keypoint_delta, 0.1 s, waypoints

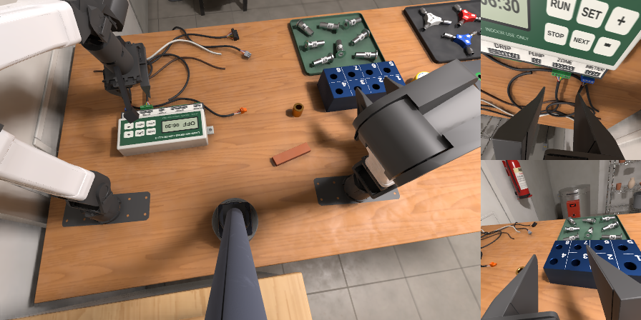R 304 455 382, -39 16 91, 92 -1 40, 75. L -261 517 406, -3 95 32, -99 3 -16, 47. Camera 586, 0 92 40, 100 0 0

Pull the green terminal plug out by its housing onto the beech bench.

R500500500500500500500500500
